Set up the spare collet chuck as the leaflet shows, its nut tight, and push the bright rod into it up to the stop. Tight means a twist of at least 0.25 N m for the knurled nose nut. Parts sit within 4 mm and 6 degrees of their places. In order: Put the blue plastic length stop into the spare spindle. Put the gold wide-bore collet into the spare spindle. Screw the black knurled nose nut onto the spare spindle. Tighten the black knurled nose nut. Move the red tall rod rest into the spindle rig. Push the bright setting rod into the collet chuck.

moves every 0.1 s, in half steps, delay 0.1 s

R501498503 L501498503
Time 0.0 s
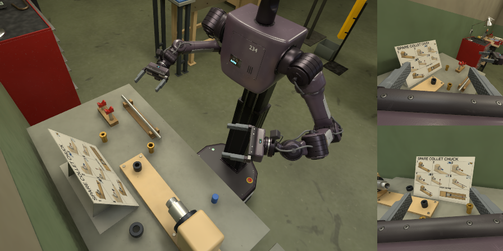C550 R459700478452516414412499548110e563694563 L542672381404511524523490597110e656695412

B502501504
R502500501 B508503514
B515506527
B523509540
B529512551
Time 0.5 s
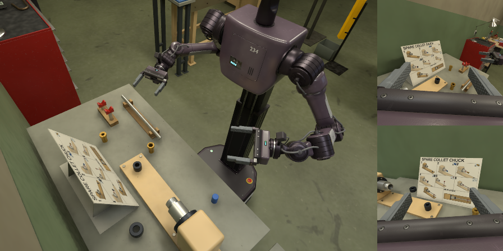C550 R458700463459516410409499541110e555694555 L548672373402511516515490598110e659695412

B534515561
B538517567
B540518572
B541518574
B540518573
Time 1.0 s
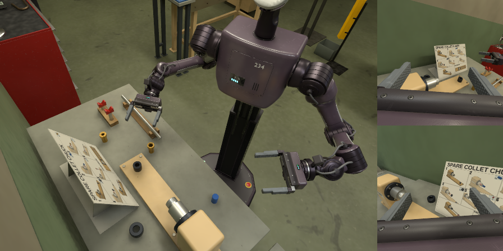C550 R461700413481516403402499520110e537694530 L569672346401511494492489599110e668695411

B538517569
L503498505 B535516563
B531513555
B525511545
B518508533
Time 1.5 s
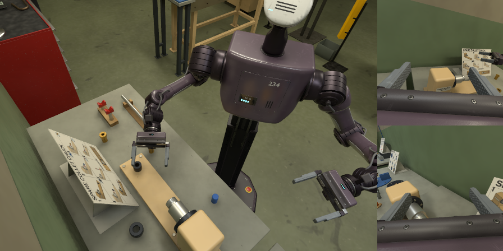C550 R477700365504516401400499496110e522694495 L598672325405511470469489594110e679695412

B511504519
hold
hold
hold
hold
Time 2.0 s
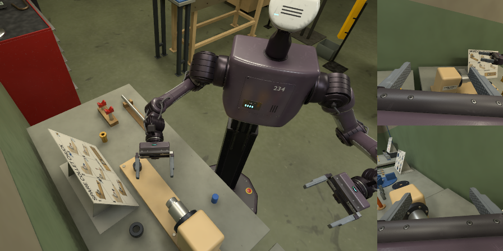C550 R482700357509516402400499491110e519694486 L604672323407511466465490593110e681695413

hold
hold
hold
hold
hold
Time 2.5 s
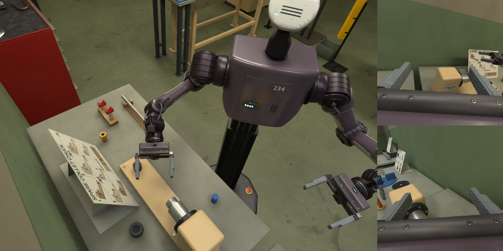C550 R482700356509516402400499491110e519694485 L604672322407511466464489593110e681695413

hold
R508504503503496503460
R517512504507492506460
R530520505510486509460
R542528507514480514500
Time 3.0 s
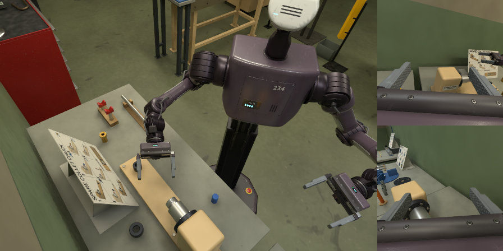C550 R484702357512520403401496487110e518693486 L604672322407511466464489593110e681695413

R551534509516476517500
R556536512518472518460
R556536512520472518467
R555536512520472518500
R557538514520472518500
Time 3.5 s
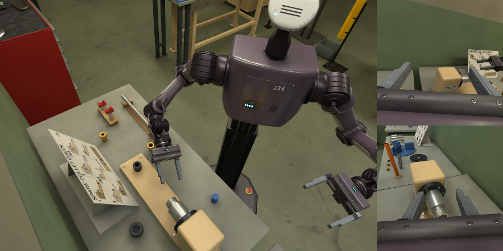C550 R499712359530539413409485462054e507689488 L604672322407511466464490593110e681695413

R557538514521472520500
R555538512519472520500e450500477
R553538513518472518500e451502470
R553538513520472518500
R553538513520472518500
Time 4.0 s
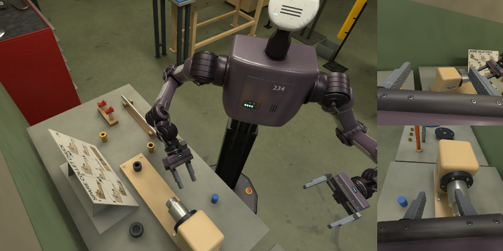C550 R516724362543562434428479434054e491688481 L604672322407511466464490593110e681695413

R551540514520472518500
R549540515519472520500
R547540515519474520500
R547542515520474518500
R547542515520472518500e458512407
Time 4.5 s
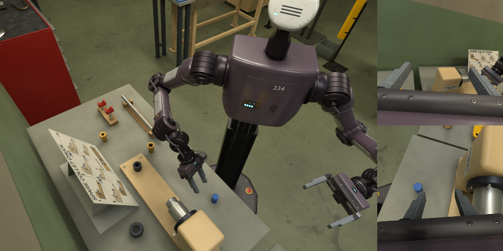C550 R529735365544580459451483414054e477690463 L604672322407511466464490593110e681695413

R543544515520472518500e459504398
R538546515520472518500e471504395
R536548514520472518500e490510394
R534546514518474518500e507516400
R531542513518476517500e518516411
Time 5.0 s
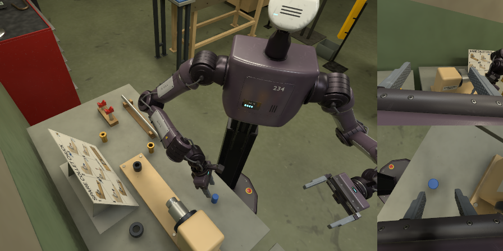C550 R540749368535593486477494403054e471692436 L604672322407511466464490593110e681695413

R523534510513480512500e520512432
R516524507508486510500e515508453
R507512506504492505500
hold
hold
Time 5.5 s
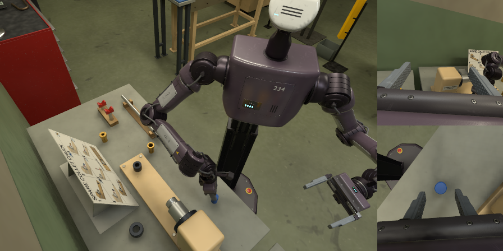C550 R543754369529596497489500401054e474694426 L605672322407511466464489593110e681695413

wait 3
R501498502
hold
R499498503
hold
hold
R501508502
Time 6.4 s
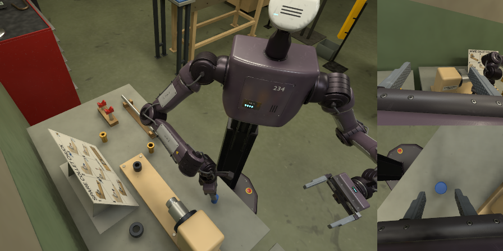C550 R543754369529596497489500401054e474694426 L604672322407511466464490593110e681695413

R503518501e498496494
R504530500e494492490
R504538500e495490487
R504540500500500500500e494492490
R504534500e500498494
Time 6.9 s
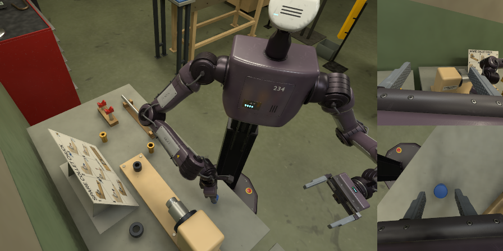C550 R545762369529596497489500401054e473693425 L604672322407511466464489593110e681695413

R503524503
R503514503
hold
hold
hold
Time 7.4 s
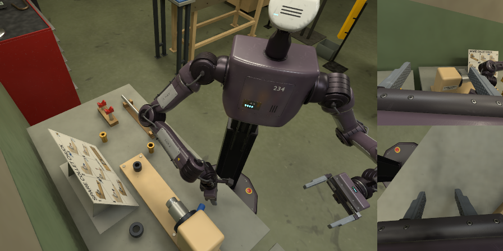C550 R545766369529596497489500401054e473693424 L605672322407511466464490593110e681695413

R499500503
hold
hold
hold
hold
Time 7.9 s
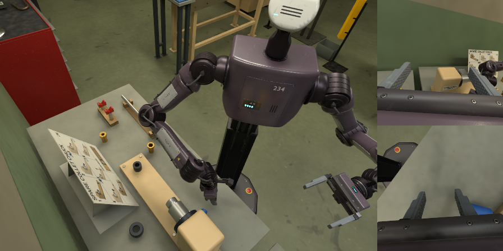C550 R545767369529596497489500401054e473693424 L604672322407511466464490593110e681695413

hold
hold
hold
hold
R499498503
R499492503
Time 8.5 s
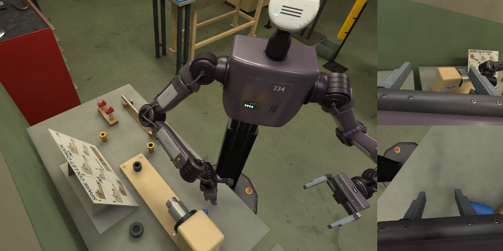C550 R545767369529596497489500401054e473693424 L604672322407511466464490593110e681695413

R498484501500502500500
R500472500501504502500e492490486
R497464499501510502500e486480476
R493464494504530505500e482474471
R490472491507550508500e485474467
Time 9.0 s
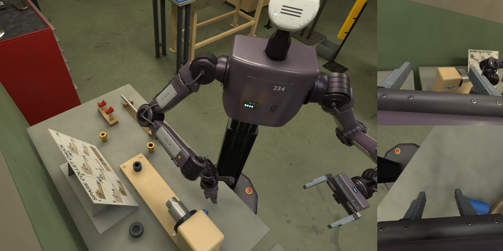C550 R545761369528596496485500401054e471690422 L604672322407511466464490593110e681695413

R488484486508572510500e495486472
R484494483506588510500e500490472
R484500481503596507500e506498478
R481502480500600506500e508500477
R482506482497600503500e514506481
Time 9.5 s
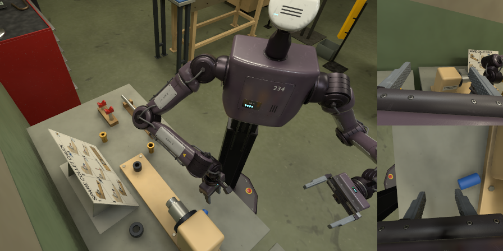C550 R541757364514598486424502435054e470686415 L605672322407511466464489593110e681695413

R481508480494598502500
R482510483489596500500
R484510483485590500500
R486512486485574500500
R487510488486554503500e527528513
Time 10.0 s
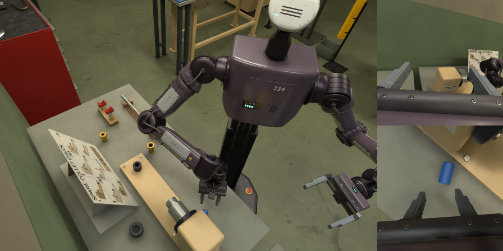C550 R536760358493596474404500526054e476692414 L605672322407511466464490593110e681695413

R491508493489530505500e520520513
R494504496493512505500
hold
hold
hold
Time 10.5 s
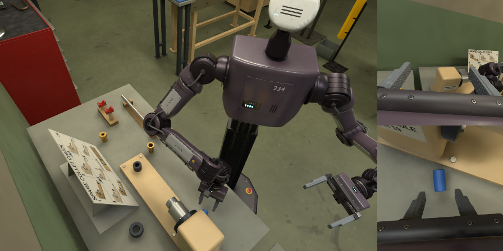C550 R535762356485594470411500545054e479695416 L605672322407511466464489593110e681695413

R498508501
R497518499
R497530497
R497538497
R496538495
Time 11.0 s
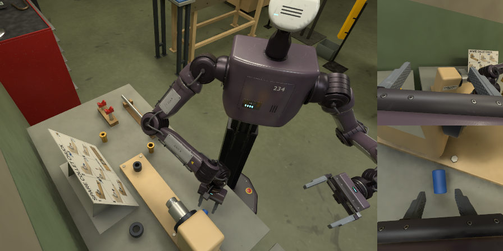C550 R534767355484594470411500545054e477693415 L605672322407511466464490593110e681695413

R496534495
R497524497
R498514501
hold
hold
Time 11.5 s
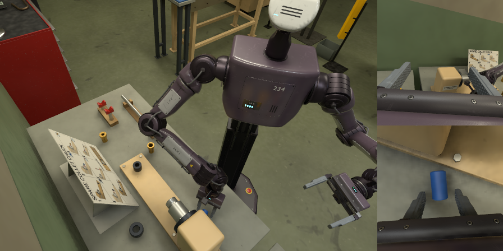C550 R534774354485594470411500545054e475691412 L605672322407511466464490593110e681695413

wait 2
R499500503498500501460
R499500503498500501460
R501500502500500500460
R500498500
R498498501500500500460
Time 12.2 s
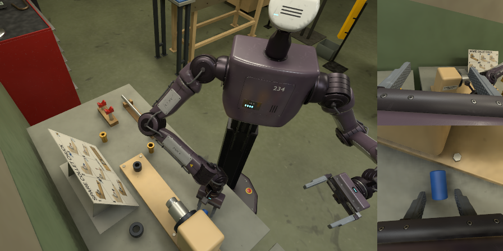C550 R534774354484594469411500545046e475691412 L605672322407511466464490593110e681695413

R499500503500500500468
hold
hold
R499498503
R500492504499498498500
R497484508499496498500
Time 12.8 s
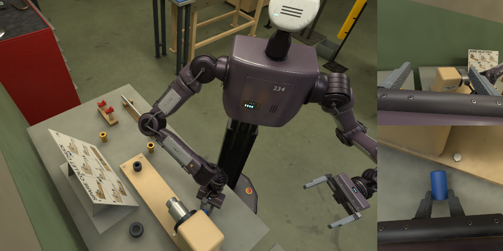C550 R534774354485594469410500545028e474690412 L605672322407511466464489593110e681695413

R493472520500490496500
R489464532501484493500
R480460542502478488500
R471458551502470484500
R461460553501468482500
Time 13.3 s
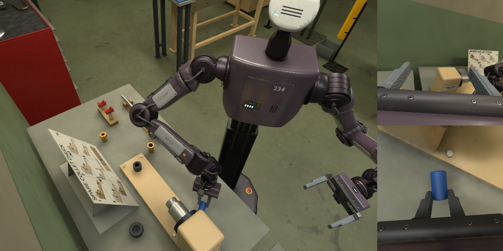C550 R531765362496595469405506531028e466684417 L605672322407511466465489593110e681695413

R452462547501466482500
R447466539502466484500
R439468531502466484500
R434470523501466482500
R431472517501466482500
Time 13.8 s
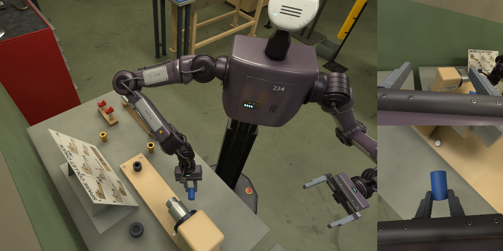C550 R516756373520594474402521500028e451660435 L604672322407511466465490593110e681695413

R431476511502466484500
R429478505502466484500
R426480500504466483500
R428480492501466482500
R438480484501468482500
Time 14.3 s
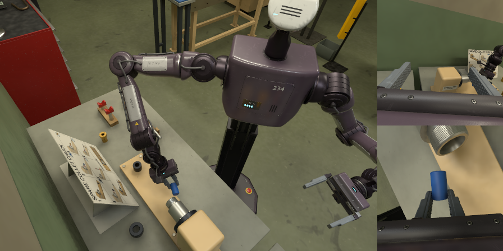C550 R496750374542590486412536470028e449646443 L604672322407511466464490593110e681695413

R449480475502468484500
R468482470503468486500
R485486469503472486500
R500490478503480490500
R508494488500486496500
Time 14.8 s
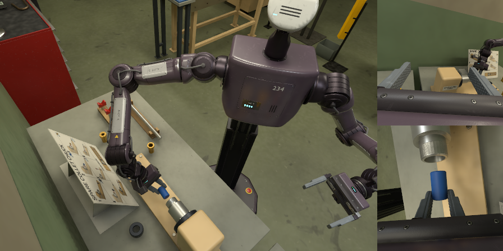C550 R486745366557582502431550447028e450654431 L604672322407511466464490593110e681695413

hold
hold
hold
hold
R504500498
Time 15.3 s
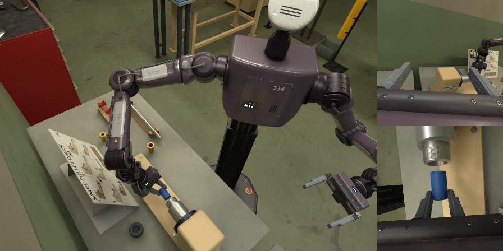C550 R487745365558582504433550445028e450655430 L604672323407511466465490593110e681695413

R507500495
R510498492499500498500
R514498488
R517498484
R518498480
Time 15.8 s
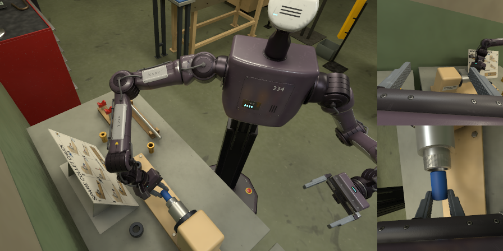C550 R489745363558581504434550445028e450656428 L604672322407511466464490593110e681695413

R520498479
R518498482
R516500485
R513500488
R509498494
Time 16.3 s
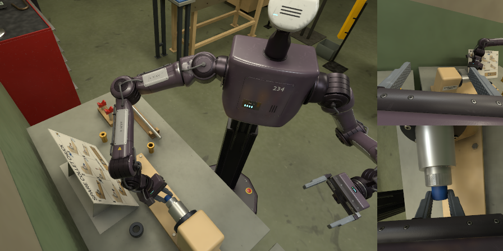C550 R494745357559581503433550445028e452658423 L604672322407511466464490593110e681695413

R506498498
R504500498
hold
hold
R501500502500500500532
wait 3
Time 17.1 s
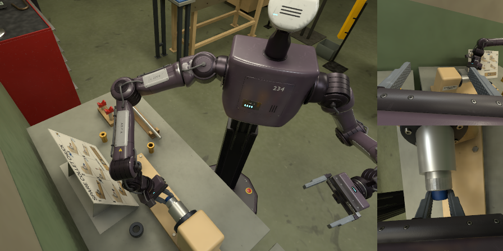C550 R494745356559581503434551445028e452659422 L604672322407511466464490593110e681695413

hold
hold
hold
hold
R502498504
R497498508
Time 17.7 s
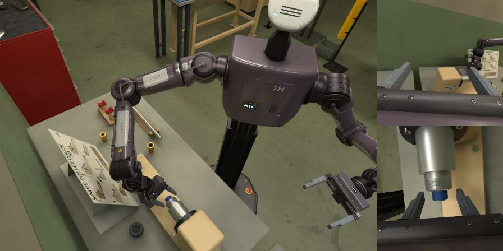C550 R494745356559581503434550445060e452659422 L604672322407511466464490593110e681695413

R491498515501502502500
R480498532500506504500
R474498547498512505500
R467498563499520509500
R465498574501526513500
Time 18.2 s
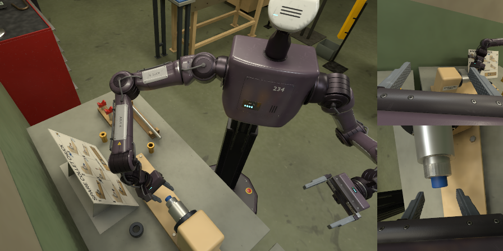C550 R490745362556583500430548448060e450655430 L604672322407511466465489593110e681695413

R466498581500530515500
R470496581499534518500
R473494582499534518500
R475492583499534518500
R476492585500534517500e525422557
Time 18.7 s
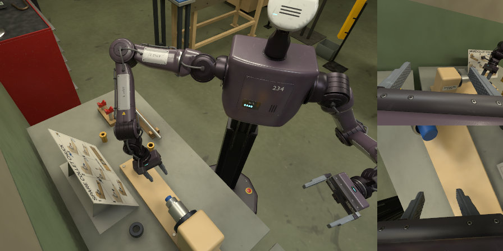C550 R481745384541590486411536471060e450634452 L604672323407511466465490593110e681695413

R476494585500532515500e529430551
R476496585498532516500e533434545
R480498588499534518500e535438538
R480500588499534518500e533448528
R480504590500534517500e529458523
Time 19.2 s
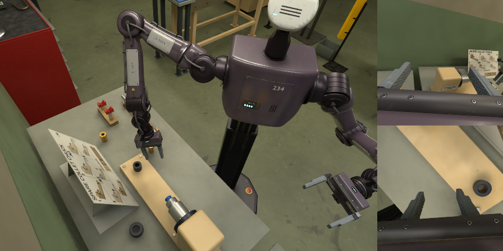C550 R475744407520595475402521501060e458614465 L604672323407511466465490593110e681695413

R480510588500534517500e522476517
R480518584499532518500
R480526577498530516500
R481530566499528513500
R486526546500520511500
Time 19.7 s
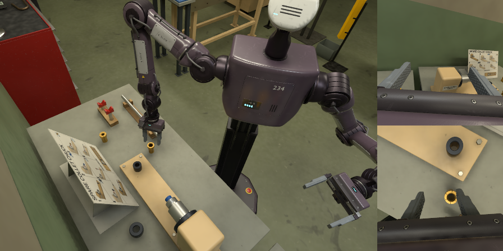C550 R468748432494596472406504535060e462609469 L604672323407511466465490593110e681695413

R492518527500512506500
R497508514500506504500
R502502506501502502500
hold
hold
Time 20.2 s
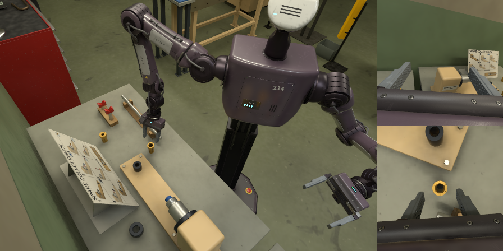C550 R466752437488596473409500542060e460612468 L604672322407511466464490593110e681695413

hold
hold
R500506500
R499516498
R498530496
R498540496
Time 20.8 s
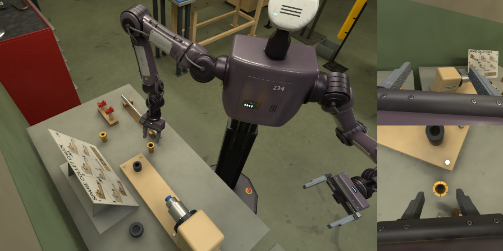C550 R466754436488596473409500542060e458616467 L604672322407511466464490593110e681695413

R498540496
R499534496
R500524500
R500512500
R501504502
